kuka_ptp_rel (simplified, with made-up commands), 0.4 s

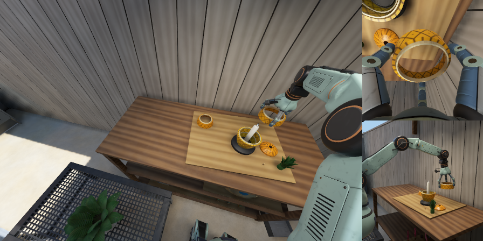R joints 6 38 63 1 61 0, 657 -65 190, 20 -2 -98, 98 -10 20, 116, tips 0 -69 148, 57 31 148, -56 31 147. Torso joints 285. Base. Camera 44 238 672, 61 24 -76, 37 -93 0

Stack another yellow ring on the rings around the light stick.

PTP_REL {A1 -2.32, A2 -10.19, A3 6.10, A4 -0.60, A5 3.96, A6 0.47}
GRIP(100.7)
SET_middle({middle_x -1.3, middle_y -1.0, middle_z 0.5})
